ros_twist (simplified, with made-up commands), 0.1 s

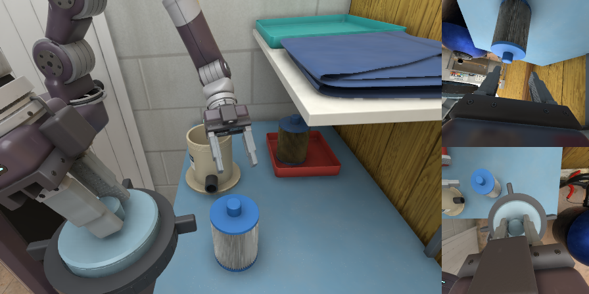R 467 -105 1130, 33 20 -92, 53 -85 1, 35. L 524 148 1026, 47 -64 -61, 80 60 -1, 61. Base. Camera 671 -225 1333, -36 75 -55, 92 40 -6

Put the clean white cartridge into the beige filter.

right_twist: {linear: {x: 0.000, y: 0.000, z: 0.000}, angular: {x: 0.00, y: 0.00, z: 0.00}}
right_gripper: {position: 0.025}
left_twist: {linear: {x: 0.000, y: -0.080, z: -0.066}, angular: {x: 0.09, y: 0.03, z: -0.36}}
left_gripper: {position: 0.061}
cmd_vel: {linear: {x: 0.000, y: 0.000}, angular: {z: 0.00}}
